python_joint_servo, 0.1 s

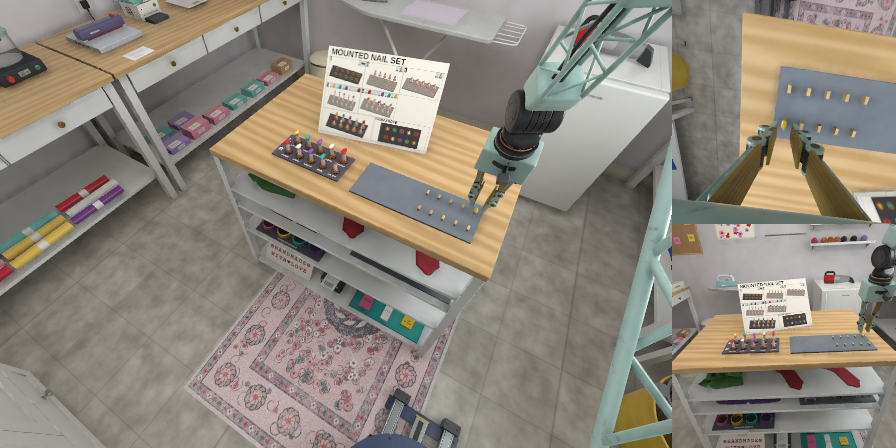R joints -15 45 109 -9 16 24, 797 196 69, 17 0 -98, -1 100 0, 26. Torso joints 217. Camera 44 248 778, 52 31 -80, 51 -86 0
arm.servo_j([-0.269, 0.793, 1.909, -0.164, 0.275, 0.416])
arm.gripper.move(0.026)
torso.move(0.217)

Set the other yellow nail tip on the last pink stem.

arm.servo_j([-0.269, 0.807, 1.907, -0.174, 0.265, 0.425])
